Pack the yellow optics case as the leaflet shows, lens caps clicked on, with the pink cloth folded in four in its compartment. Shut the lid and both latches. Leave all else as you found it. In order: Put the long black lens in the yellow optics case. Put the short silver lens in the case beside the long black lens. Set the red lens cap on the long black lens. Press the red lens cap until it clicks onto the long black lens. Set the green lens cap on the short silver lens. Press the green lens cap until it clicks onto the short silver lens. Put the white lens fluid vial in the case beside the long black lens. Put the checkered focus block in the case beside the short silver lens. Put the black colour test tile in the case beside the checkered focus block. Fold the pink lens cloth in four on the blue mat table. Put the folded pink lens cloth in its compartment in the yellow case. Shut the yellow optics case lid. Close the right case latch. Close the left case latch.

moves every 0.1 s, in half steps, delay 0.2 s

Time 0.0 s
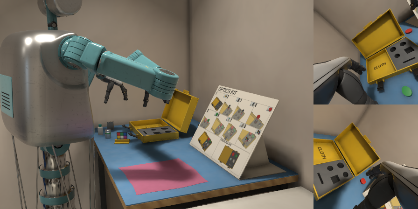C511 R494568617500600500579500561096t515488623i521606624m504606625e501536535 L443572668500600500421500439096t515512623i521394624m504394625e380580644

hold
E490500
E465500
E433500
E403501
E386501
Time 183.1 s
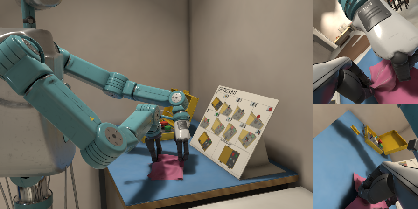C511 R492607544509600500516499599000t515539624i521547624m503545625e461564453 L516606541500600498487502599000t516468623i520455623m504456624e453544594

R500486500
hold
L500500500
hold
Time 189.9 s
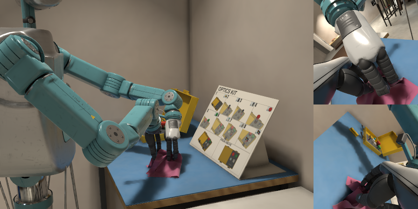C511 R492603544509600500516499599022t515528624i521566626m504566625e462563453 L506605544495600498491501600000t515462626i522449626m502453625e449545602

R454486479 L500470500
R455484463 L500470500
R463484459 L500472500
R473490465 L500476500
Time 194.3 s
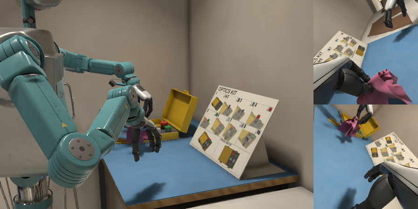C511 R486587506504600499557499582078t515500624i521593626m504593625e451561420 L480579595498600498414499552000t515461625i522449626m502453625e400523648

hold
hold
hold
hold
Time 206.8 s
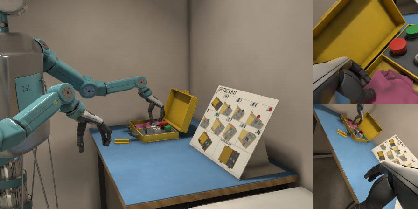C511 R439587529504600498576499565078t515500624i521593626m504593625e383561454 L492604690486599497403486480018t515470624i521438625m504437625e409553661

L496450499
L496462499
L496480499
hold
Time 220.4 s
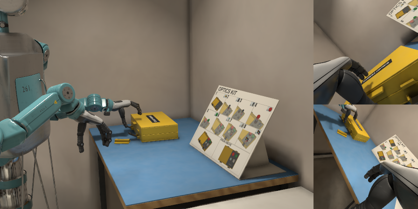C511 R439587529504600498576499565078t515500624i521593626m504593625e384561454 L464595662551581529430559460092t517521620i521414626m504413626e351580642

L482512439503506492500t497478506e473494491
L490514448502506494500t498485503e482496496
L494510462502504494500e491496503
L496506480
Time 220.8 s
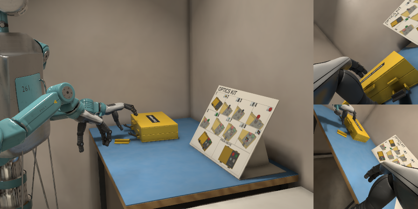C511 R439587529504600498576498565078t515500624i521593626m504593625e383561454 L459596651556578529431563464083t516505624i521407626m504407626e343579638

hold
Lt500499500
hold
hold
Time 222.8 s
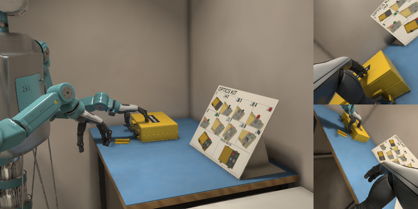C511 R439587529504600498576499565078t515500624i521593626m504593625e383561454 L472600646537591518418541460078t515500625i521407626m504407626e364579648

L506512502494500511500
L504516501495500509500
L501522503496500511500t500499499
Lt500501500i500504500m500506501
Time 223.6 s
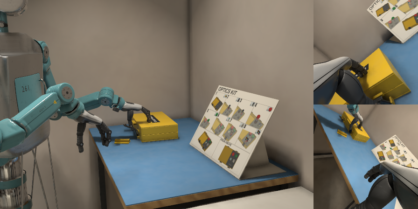C511 R439587528504600498576498565078t515500624i521593626m504593625e383561454 L474600646528595514415532458078t515501624i521409626m504407624e371578649

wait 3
Li500506500
hold
Lm500501501
Li500506500
Lt500484501i500511500m500506501
Lt501467499i499522499m500512500
Lt502456494i499530497m500517499
Lt503463493i499531496m500517499
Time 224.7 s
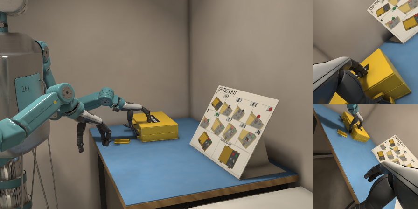C511 R439587528504600498576498565078t515500624i521593626m504593625e383561454 L474600646529595515415532458075t515499625i521410625m504408624e371578649

Lt503464490i499532494m500518498
Lt503467490i500531494m500517498
Lt503474493i500526496m500514499
Lt503482496i500518498m500509500
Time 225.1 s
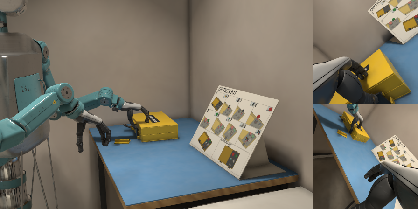C511 R439587528504600498576498565078t515500624i521593626m504593625e383561454 L474599646530594514415533459051t514483625i520418625m504417624e370578649

Lt503492499i500512499m500503501
L497534501497498509500t503495500i500508500m500500502
L489530501497498508500t502505501i500497501m500491502
L479528499502496501500t502517501i500485501m500482502
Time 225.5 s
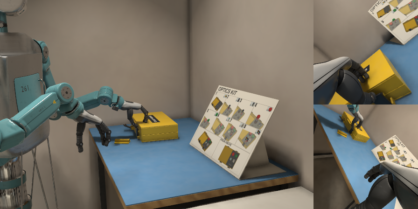C511 R439587528504600498576498565078t515500624i521593626m504593625e383561454 L474598646529595514415533458036t513478624i521426625m504428623e371578650

L468526500507490492500t501523501i500482500m500482502
L463518504511488485500t501520499i500484499m500483501
L461508504513488481500t500509499i500489498m500490500e443506475
L460498501514486477500i500495500m500494500e442504472
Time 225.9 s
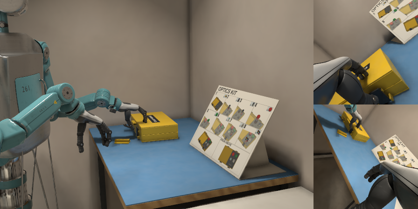C511 R439587528504600498576499565078t515500624i521593626m504593625e383561454 L470600646533593518418537457063t515491625i521413626m504412625e365579647

L459496503515486475500i500501500m500501500e442502466
L461496516513488479500
L465500541510488484500i500503500m500504500
L468504563508488490500
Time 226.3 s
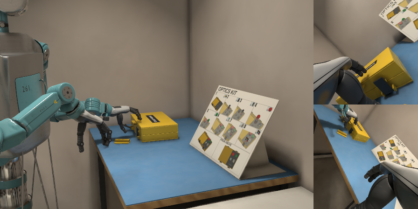C511 R439587529504600498576498565078t515500624i521593626m504593625e384561454 L462600647545584530430555454082t515500624i521403625m504403625e352580641

L472506577504488493500
L476506585503490497500
L477506587503490499500e482484534
L475508587503488497500e483484532
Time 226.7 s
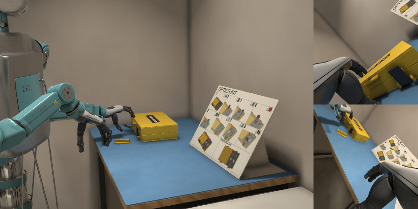C511 R439587529504600498576498565078t515500624i521593626m504593625e383561454 L455600659550578539439563452079t515500624i521406625m504406625e344578641

L476506585503488497500
L489508572501492498500
L513510551500494500500
L528506530497496503500
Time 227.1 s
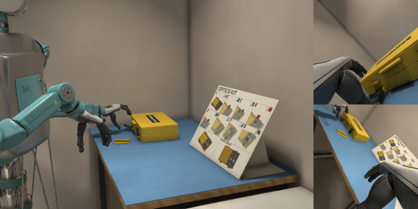C511 R439587529504600498576499565078t515500624i521593626m504593625e384561454 L450601678548576544444565448079t515500624i521406625m504407625e340575648

L532498517491498509500
L528492511487500515500
L525488508487502515500
L523490508487500513500
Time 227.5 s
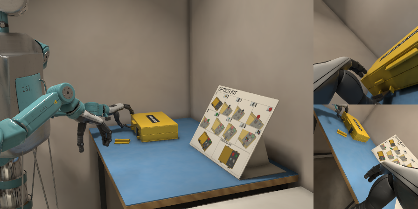C511 R439587529504600498576499565078t515500624i521593626m504593625e384561454 L453603686545577544445563446079t515500624i521406625m504407625e346574653

L519492506489500513500
L517494506489500513500t501499500
L515494507487500513500
L515494507487500513500t501498501
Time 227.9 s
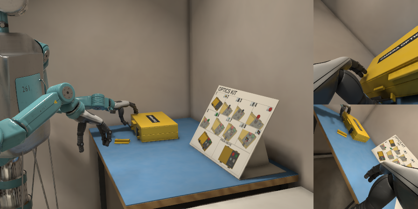C511 R439587529504600498576499565078t515500624i521593626m504593625e384561454 L459601688536586535438550440079t515501624i521406625m504407625e352572660

L513494506487500513500
L511498504490500511500
L507508504491500509500
L503514503491500508500
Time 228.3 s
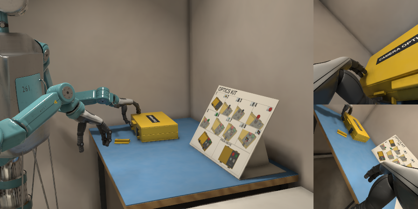C511 R439587529504600498576499565078t515500624i521593626m504593625e384561454 L461600689527592527434538436078t515500625i521406625m504407625e358569665

L501518503493500508500
L501522503493500508500e508494507
Lt500502499i500506500m500507501e504494506
hold
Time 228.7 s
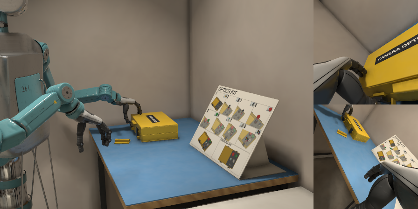C511 R439587528504600498576498565078t515500624i521593626m504593625e384561454 L462600689523595522432532434078t515499625i521406625m504406624e361568667

Li500507501
Li500507500
Lm500506502
hold
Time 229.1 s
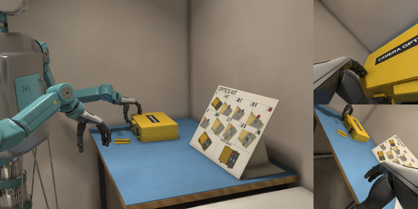C511 R439587528504600498576498565078t515500624i521593626m504593625e383561454 L463600690523595522432532434077t515501624i521410625m504408624e362567668

Li500506500
Lm500506501
hold
Lt500497501i500502501m500501501
Lt501481501i500512500m500506501
Lt502465498i500522499m501512500
Lt503456493i499531496m501517499
Lt503462492
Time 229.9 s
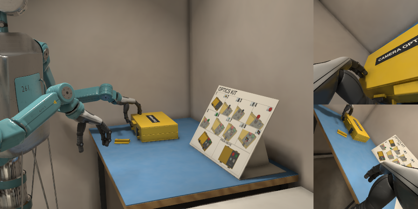C511 R439587528504600498576498565078t515500624i521593626m504593625e383561454 L463600690523595522432532434076t515501624i521412625m504409624e362567668

Lt504466491i499531494m500518498
Lt505473493i500527495m500514499
Lt505485496i500520497m500508500
Lt505493499i501513499m500503501
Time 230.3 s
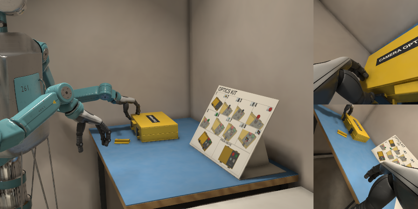C511 R439587528504600498576498565078t515500624i521593626m504593625e383561454 L462599689523595522432532434038t511476623i520423625m504423624e361567668

Lt505497499i501508499m500500501
L496530499t505499500i500505500m500498501
L491520497t504509501i500494501m500490502
L486502491t503521501i500482501m499482502
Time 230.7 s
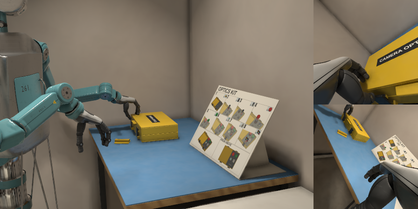C511 R439587528504600498576498565078t515500624i521593626m504593625e383561454 L462598690523595522432532434037t511478624i521426625m505426624e362567668

L484478486t501524501i501480500m500481501
L487456475i500483499m500483500
L489448458i500493499m500493499
L491454444
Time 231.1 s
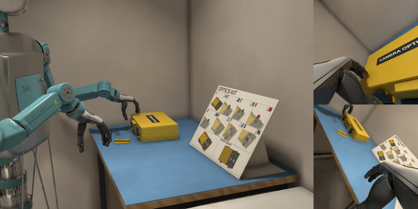C511 R439587529504600498576499565078t515500624i521593626m504593625e383561454 L460595687521596520431529433075t515498625i521408626m504408626e360566669

L494466437e517508493
L496476442e518508491
L498482457e516506491
L498488474e511504493
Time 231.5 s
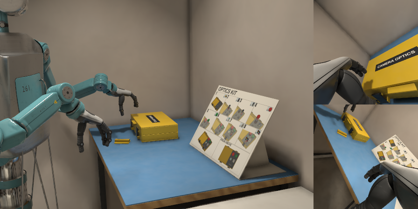C511 R439587529504600498576499565078t515500624i521593626m504593625e383561454 L458587677520596520431529433084t515502625i521404625m504403625e362567668

L499496489
hold
hold
hold
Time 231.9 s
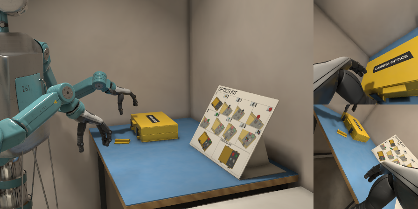C511 R439587529504600498576499565078t515500624i521593626m504593625e383561454 L458584670520596520431528433084t515503625i521404625m504403625e364568667

hold
hold
hold
hold
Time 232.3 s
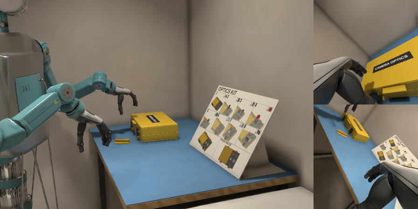C511 R439587529504600498576499565078t515500624i521593626m504593625e383561454 L458584670520596520431528433084t515502625i521404625m504403625e365568667

hold
hold
hold
hold
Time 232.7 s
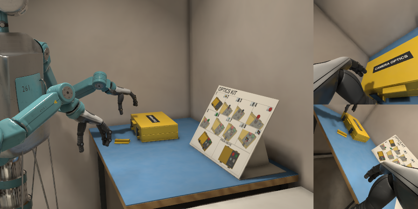C511 R439587529504600498576499565078t515500624i521593626m504593625e383561454 L458584670520596520431528433084t515502625i521404625m504403625e365568667

done
